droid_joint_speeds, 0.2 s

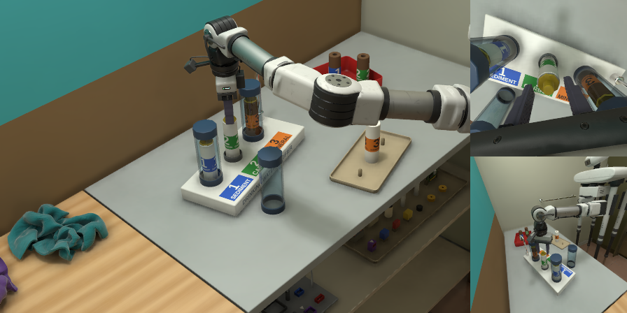R joints -58 102 91 69 79 93 -59, 819 245 1026, 1 0 -100, 74 -67 1, 46. Torso joints 668. Base. Camera -278 1194 1949, 61 -53 -59, -70 -71 -8

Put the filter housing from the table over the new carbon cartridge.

[0.00, 0.00, 0.00, 0.00, 0.00, 0.00, 0.00, 0.58, 0.000, 0.000, 0.000, 0.00]
